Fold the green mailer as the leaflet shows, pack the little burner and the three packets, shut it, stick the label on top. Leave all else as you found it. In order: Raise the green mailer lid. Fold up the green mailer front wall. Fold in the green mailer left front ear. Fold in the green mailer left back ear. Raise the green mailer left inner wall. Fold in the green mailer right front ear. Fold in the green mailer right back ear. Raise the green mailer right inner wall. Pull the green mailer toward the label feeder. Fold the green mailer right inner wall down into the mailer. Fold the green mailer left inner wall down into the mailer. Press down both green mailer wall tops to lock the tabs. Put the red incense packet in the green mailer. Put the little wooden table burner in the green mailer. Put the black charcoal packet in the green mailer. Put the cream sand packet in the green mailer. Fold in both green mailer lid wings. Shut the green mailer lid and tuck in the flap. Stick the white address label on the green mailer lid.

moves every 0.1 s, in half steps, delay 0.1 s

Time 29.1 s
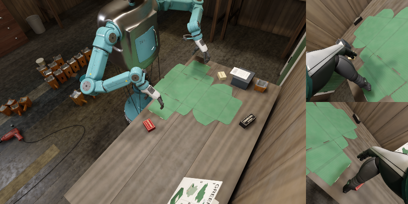C552 R482719420489599506586513451096t515488623i521606624m504606625e394685426 L564717515491599509429488569096t515512623i521394624m504394625e563663599

R540528521505492507500 L539540576507508506500
R526518514 L524526548
R509506504500498500500
hold
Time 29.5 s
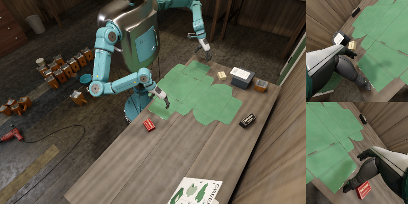C552 R489724424484598508587517455096t515488623i521606624m504606625e404691427 L570724528488599513433483572096t515512623i521394624m504394625e558660612

L500500498500500500500
hold
L500500500
hold
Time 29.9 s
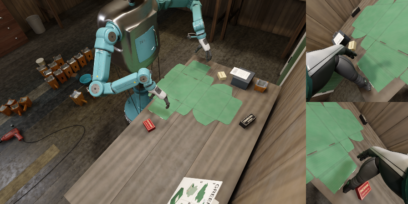C552 R489724424485599508588517455096t515488623i521606624m504606625e404691427 L570724528488599513433483572096t515512623i521394624m504394625e558660612

Lt517491502i501493497m500497500
Lt548461497i502480490m500484497
Lt559431479i504471482m500471491
Lt539411459i505469476m500462482
Lt500419455m500470481
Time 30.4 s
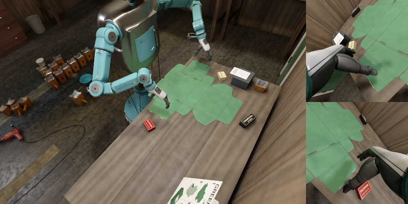C552 R489724424485599508588517455096t515488623i521606624m504606625e404691427 L570724528488599513433483572087t560480621i523378616m504378623e558660612

Lt482448468
Lt480476487m500493492
Lt489491495i500496495
Lt493496498
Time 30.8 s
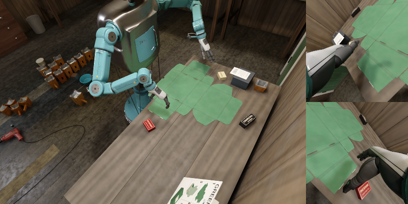C552 R489724424485599508588517455096t515488623i521606624m504606625e404691427 L570724528488599513433483572031t563400576i526360602m504348604e558660612

Rt518509502i501507497m500503500
Rt548539497i502520490m500516497
Rt559569479i504529482m500529491
Rt538589459i505531476m500538481
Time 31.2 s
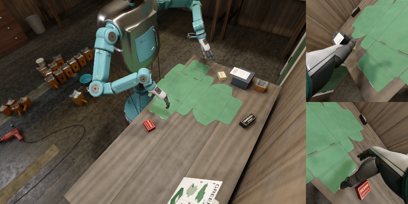C552 R489724424485599508588517455094t548507624i522617619m504616624e404691427 L570724528488599513433483572028t555396574i526360601m504347602e558660612

Rt500581455m500530481
Rt482552468m500516488
Rt481525486m500507493
Rt489508496i500504495
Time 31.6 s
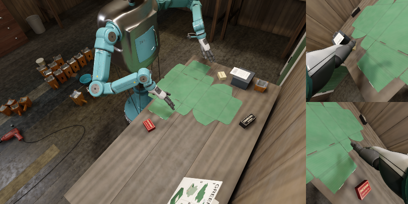C552 R489724424485599508588517455032t565598577i526640602m504651605e404691427 L570724528488599513433483572028t555396574i526360601m504347602e558660612

R500502500t493504499 L500502500
R500512500t497502500e502510498 L500510500e494530501
R500524500e503522497 L500524500e487566503
R500530500e501530494 L500532500e483582502
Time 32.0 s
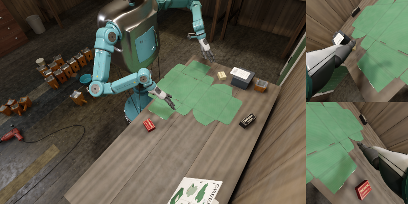C552 R489726424485599508588517455028t556603575i526640601m504653602e404693427 L570726528488599513433483572028t555396574i526360601m504347602e557667613

R500522500t499501500e501522496 L500522500e484574500
Le484550500
R500498500500500500500
Rt500500499
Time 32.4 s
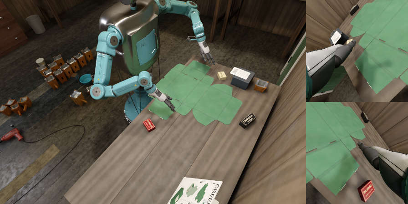C552 R489729424485599508588517455028t556604575i526640601m504653602e404696426 L570729528488599512433483572028t555396574i526360601m504347602e554678613

hold
Rt499501500
Le496510499
Rt499500500 Le486530497
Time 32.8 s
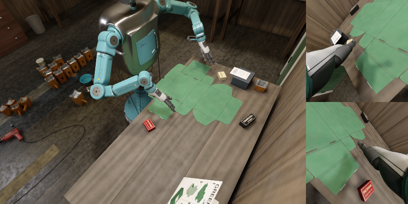C552 R489729424485599508588517455028t556604574i526640601m504653602e404696426 L570729528488599513433483572028t555396574i526359601m504347602e554678613

L500500498e477548493
Le470558487
Le463564484
Le460568479
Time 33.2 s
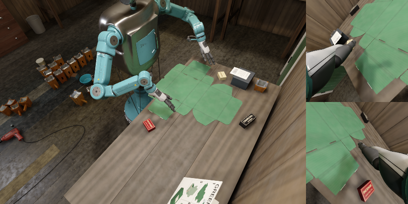C552 R489729424485599508588517455028t556603574i526640601m504653602e404696426 L570729528488599512433483572028t555396574i526359601m504347602e548690610

Le455568472
Le453568463
Rt499501500 Le450564456
Le448560450
